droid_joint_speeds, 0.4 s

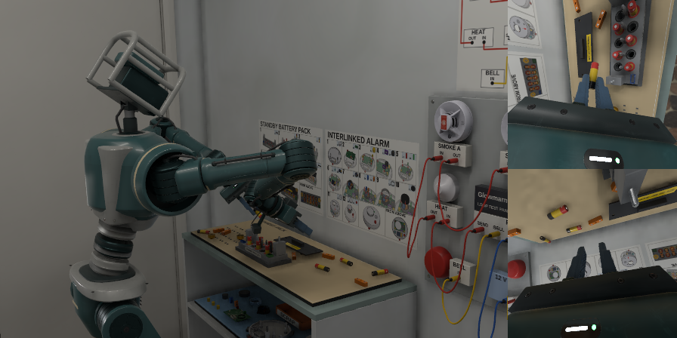R joints 102 36 -123 124 -149 73 111, 501 -140 125, 76 -5 -64, 6 100 0, 25. L joints 102 44 -112 126 -125 53 -15, 459 86 145, 51 -32 -80, -77 24 -59, 13. Torso joints 396. Base. Camera -473 -1561 646, 48 85 -19, 87 -50 -3

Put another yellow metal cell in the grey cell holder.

[-0.07, 0.51, -0.03, -0.48, 0.04, -0.68, -0.56, 0.78, 0.26, -0.93, -0.25, 0.14, -0.14, 0.89, -0.36, 1.00, 0.005, 0.000, 0.000, 0.000]
